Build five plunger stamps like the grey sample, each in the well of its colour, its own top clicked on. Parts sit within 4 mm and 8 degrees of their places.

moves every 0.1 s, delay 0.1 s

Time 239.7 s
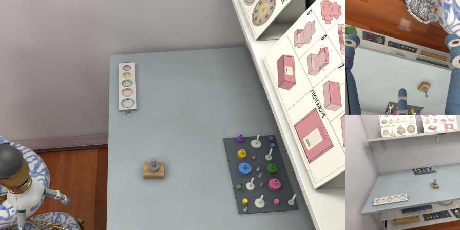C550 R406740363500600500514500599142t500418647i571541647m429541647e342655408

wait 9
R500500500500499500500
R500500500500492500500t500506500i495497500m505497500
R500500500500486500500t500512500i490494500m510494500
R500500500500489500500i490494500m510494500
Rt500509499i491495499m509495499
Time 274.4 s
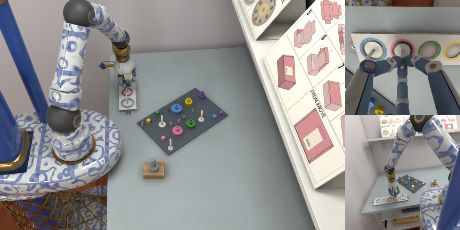C550 R448791542500600500540500591003t500490645i508504646m492505646e427667493

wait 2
Rt500505498i494497497m506496497
Rt500502499i497499499m503498499
Rt500499500i501500500m499500500
Ri501500500
Rt500498500i502501500m498501500
Rt500498500i502501500
Rt500496500i504502500m496502500
Rt500491500i508505500m492505500
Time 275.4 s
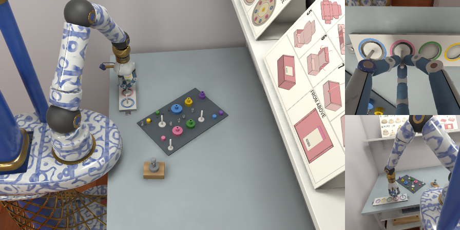C550 R448792542500600500540500591007t500488646i510505646m490505646e428668494

hold
Ri506504500
R500498500t500498501
R501493499
R502487498m499501500
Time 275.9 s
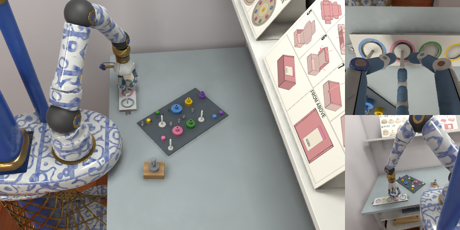C550 R448792542500600500540500591025t500479646i518510646m482510646e428668493

R508479491
R515475484
R523478473
R531485464
R536493459
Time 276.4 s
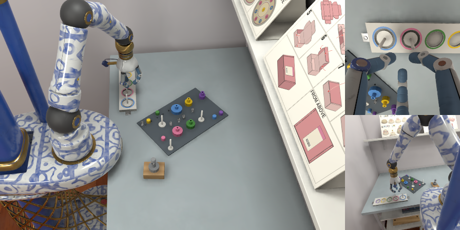C550 R454782535500600500540500591027t500479647i519510646m482511646e428662484

R537499458
R537503458
R536506457
R535507458
R534507460e515502492
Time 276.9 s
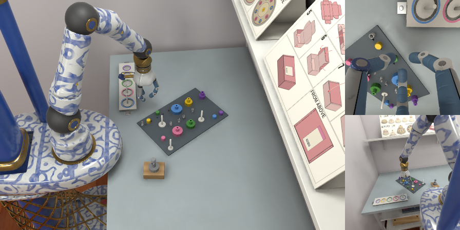C550 R474782513500600500540500591027t500479647i519510646m481511646e435660474

R530507466e514503495
R524506473
R516505481
R509504489
R504503496
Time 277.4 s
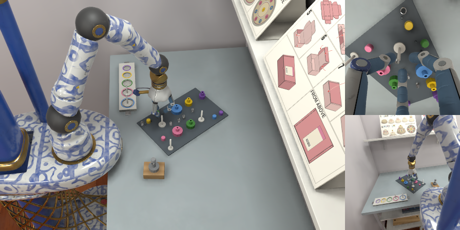C550 R488785497500600500540500591027t500479647i519510646m481511646e443661470

R501501499
hold
hold
R500508501t500503500i498499500m502499500
R500515501t500505500i496498500m504498500
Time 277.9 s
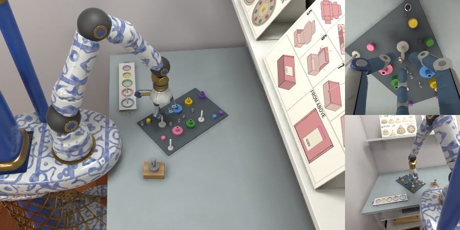C550 R489786496500600500540500591027t500479647i519510646m481511646e443661470

R500516500t500505500
R499511500t500505500i496498500m504498500
R499506500t500505500i496498500m504498500
Rt500505500i496498500m504498500
Rt500505500i496498500m504497500
